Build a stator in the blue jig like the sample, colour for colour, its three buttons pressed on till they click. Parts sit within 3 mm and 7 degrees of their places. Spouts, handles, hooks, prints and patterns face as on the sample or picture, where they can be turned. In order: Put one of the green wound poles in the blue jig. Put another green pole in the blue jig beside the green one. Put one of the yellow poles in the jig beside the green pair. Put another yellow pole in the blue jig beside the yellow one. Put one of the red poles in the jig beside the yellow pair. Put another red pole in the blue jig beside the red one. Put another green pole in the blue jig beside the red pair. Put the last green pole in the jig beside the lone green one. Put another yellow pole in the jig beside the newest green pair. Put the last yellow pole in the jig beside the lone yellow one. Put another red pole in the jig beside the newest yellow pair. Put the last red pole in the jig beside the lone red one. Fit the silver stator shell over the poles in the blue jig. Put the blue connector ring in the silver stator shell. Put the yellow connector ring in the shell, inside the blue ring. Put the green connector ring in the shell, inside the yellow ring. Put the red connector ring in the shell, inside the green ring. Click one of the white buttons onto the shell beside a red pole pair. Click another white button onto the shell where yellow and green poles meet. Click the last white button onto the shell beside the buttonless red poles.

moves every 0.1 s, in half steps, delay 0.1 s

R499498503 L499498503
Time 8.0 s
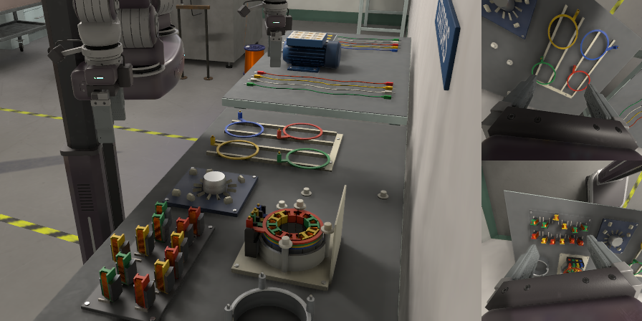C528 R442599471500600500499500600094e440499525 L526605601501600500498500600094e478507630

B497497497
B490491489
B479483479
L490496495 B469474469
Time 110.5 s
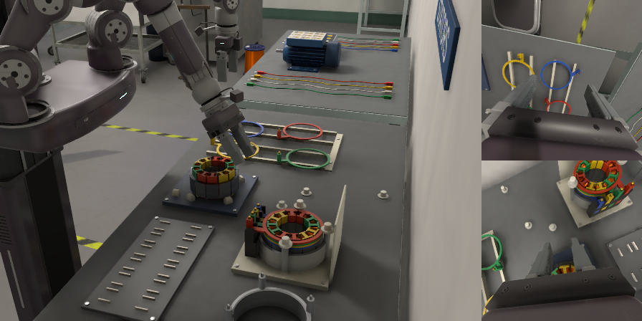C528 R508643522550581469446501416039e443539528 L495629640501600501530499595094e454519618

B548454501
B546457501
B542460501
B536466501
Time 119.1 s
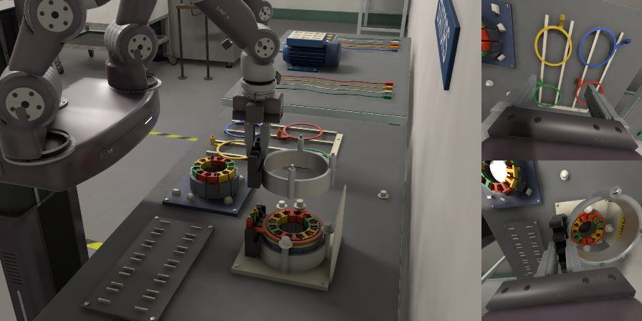C528 R511621488499600499597500475020e459521475 L515629604501600501529499596094e476519578

hold
hold
R499496498
R499496498500500496500
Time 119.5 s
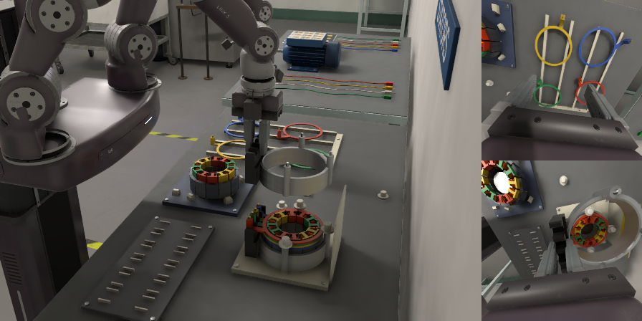C528 R511621491499600500595501470020e459521476 L515629603501600501529499596094e476519578

hold
B498502500
B491506500
B480513500
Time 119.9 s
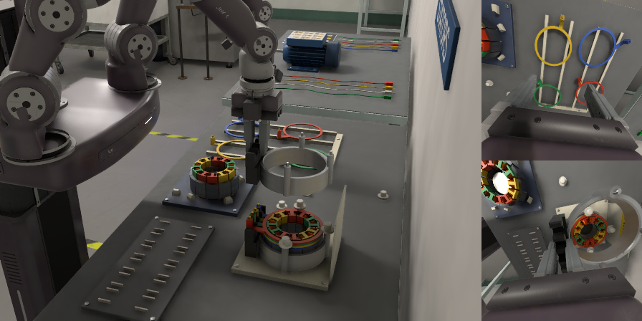C528 R511621491500600500595500470020e459521476 L515629604500600501529499596094e476519579

B470520500
B461526500
B453531500
B448534500
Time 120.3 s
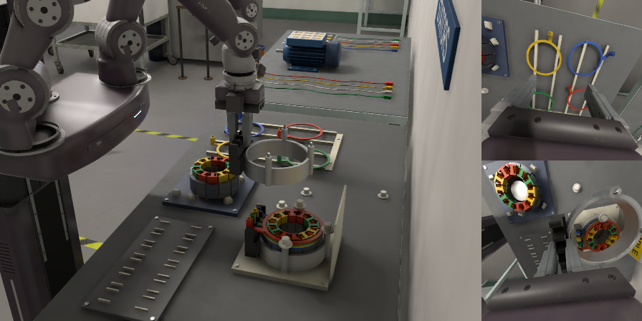C528 R501621503500600500595500470020e450521487 L504629616501600501529499596094e467519589

R499496498499500498500 B445537500
B444537500
B445537500
B448534500
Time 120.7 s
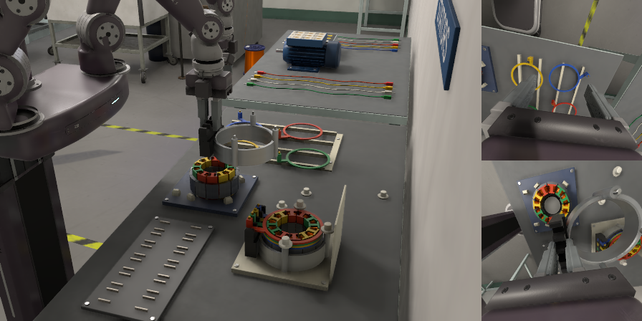C528 R483621525500600500595500470020e433521508 L487629638500600501529499596094e450519610

B453531500
B461526500
R501496494 B469521500
B479514500
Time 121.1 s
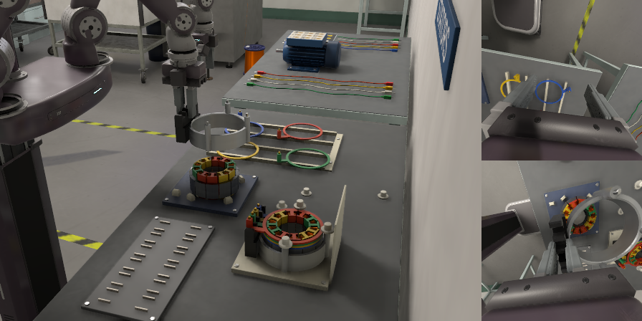C528 R468621542500600499595499470020e418521526 L472629656501600500529499596094e435519628

B489507500
hold
hold
hold
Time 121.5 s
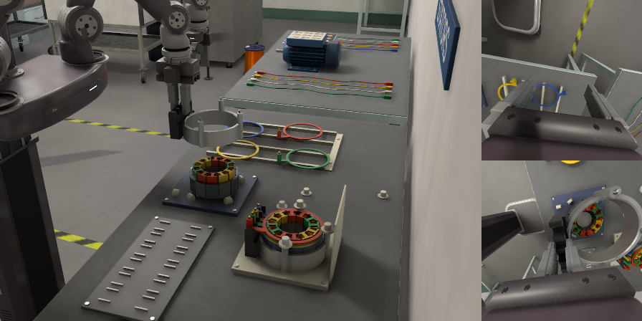C528 R466621546500600500595500470020e413521531 L469629659501600501529499596094e431519633

hold
hold
hold
hold
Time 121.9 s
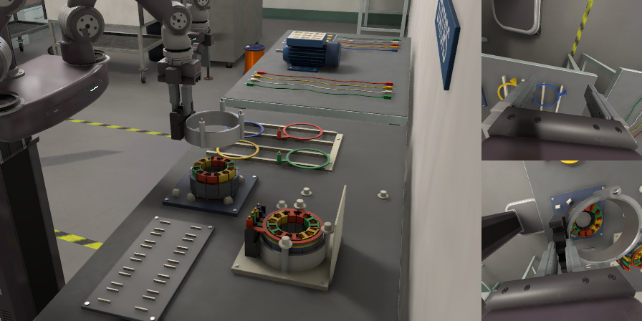C528 R466621546500600500595500470020e413521531 L470629659501600501529499596094e431519634

hold
hold
hold
R494514499
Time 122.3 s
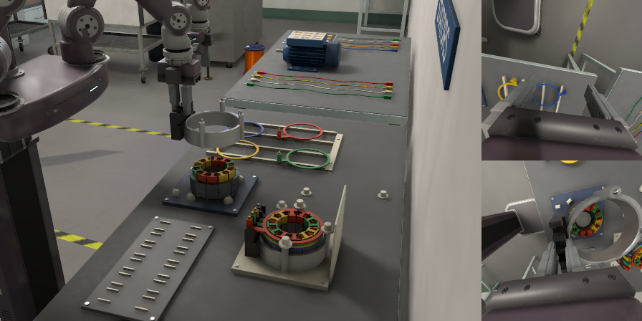C528 R466621546500600500595500470020e413521531 L470629659500600501529499596094e431519634

R494536499
R494564499
R499576498
R496564498
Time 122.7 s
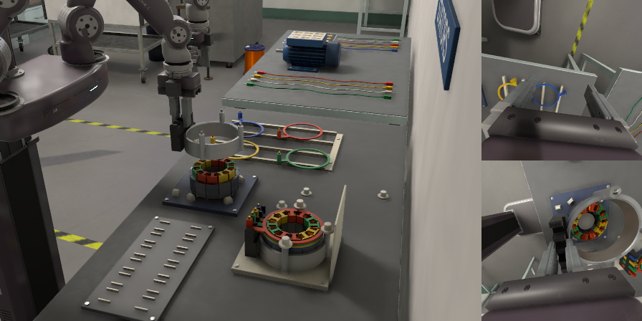C528 R466631546500600500595500470020e417525532 L470629659501600501529499596094e431519634

R498540497501500497500
R497516499
hold
hold
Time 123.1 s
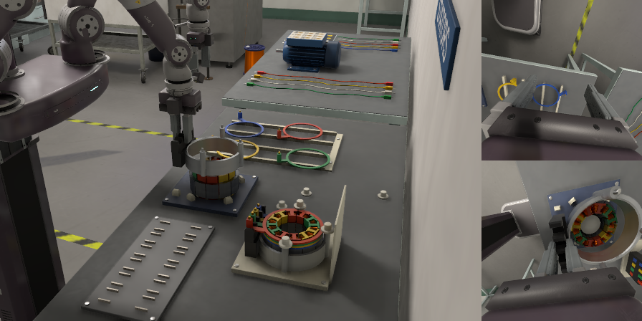C528 R466640546500600500595500470020e421531533 L470629659501600501529499596094e431519634

hold
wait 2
R498494497
hold
hold
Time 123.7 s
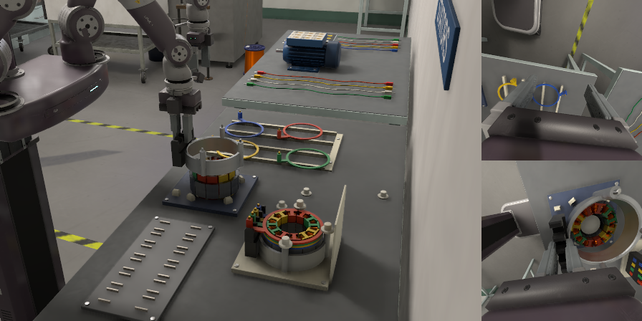C528 R466640546500600500595500470020e421531533 L470629659500600501529499596094e431519634

hold
R503506498500500504500
R508518497503500508500
R508524497503500508500
R506520498500500504500
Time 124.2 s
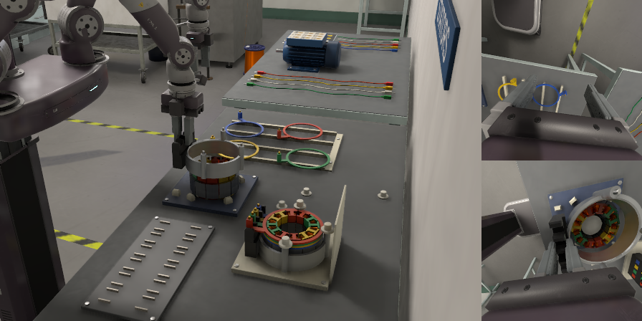C528 R467642545496600501595504470020e424534533 L470629659501600501529499596094e431519634

R499510503497500502500
R495502508493500497500
R491500508492500495500
R489502505492500495500
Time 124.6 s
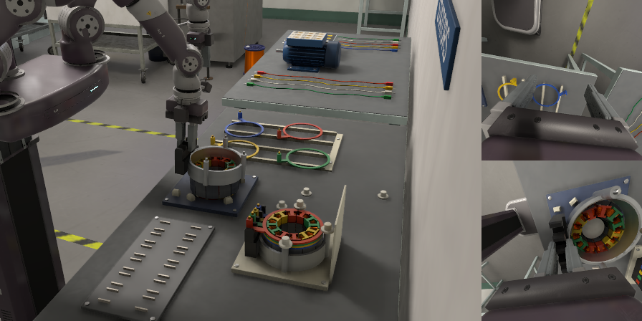C528 R467646546493600499595506470020e426537534 L470629659501600501529499596094e431519634

R490504499494500494500
R492504498495498496500
R492502495496500498500
R494502494498500497500
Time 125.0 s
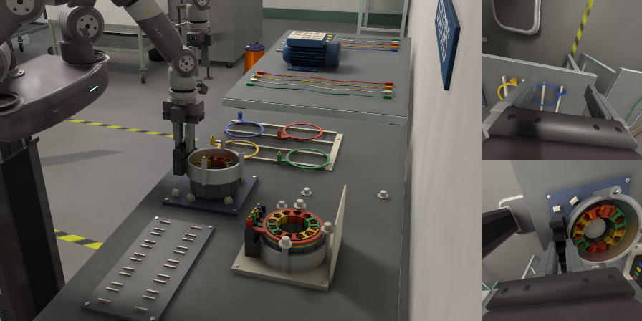C528 R466647547497600494595501470020e425537537 L470629659500600501529499596094e431519634

R496504493502500496500
R498502494505500497500
R498500497508502497500
R498498497507502496500
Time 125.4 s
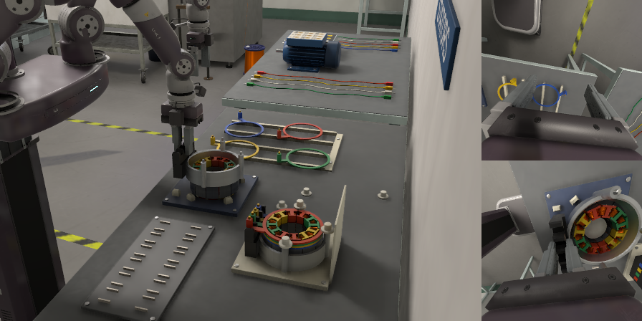C528 R466649546499600496596500470020e425537536 L470629659501600501529499596094e431519634

R498498497504500495500
R499496498
hold
hold
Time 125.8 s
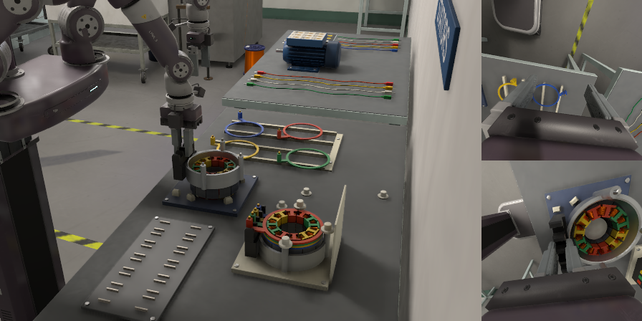C528 R466649546500600499595500470020e425537535 L470629659501600501529499596094e431519634

R497506499
R496520498
R498530497
R499530498
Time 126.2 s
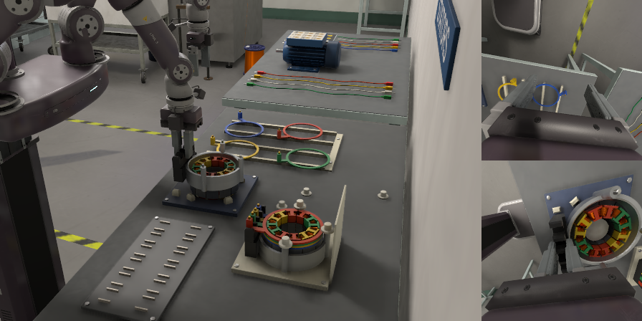C528 R466652546500600499595500470020e426539535 L470629659501600501529499596094e431519634

R499524498
R497516499
R497510499
R497508499
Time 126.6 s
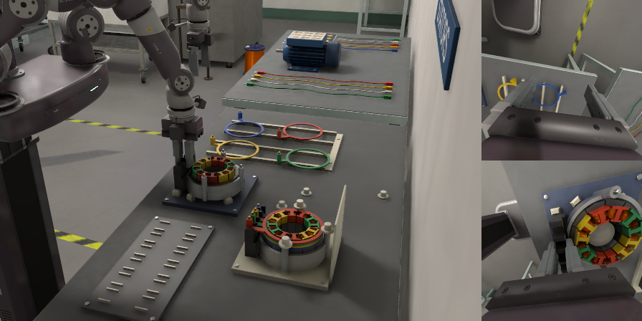C528 R466658546500600499595500470020e428543536 L470629659501600501529499596094e431519634

hold
R499498498
hold
hold
R498500497500500500510 L497498499500500500460
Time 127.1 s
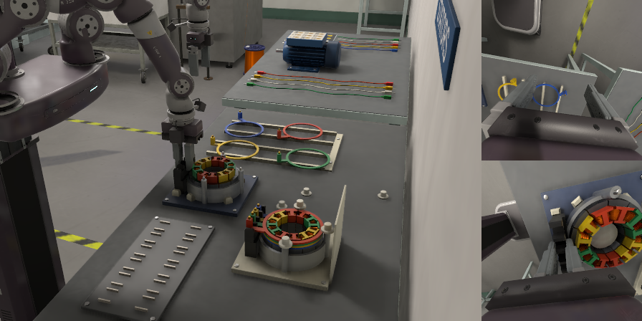C528 R466660546500600500595500470020e429545536 L470629659501600501529499596094e431519634

L497498499500500500460
L497498499500500500460
L498498497500500500472
hold
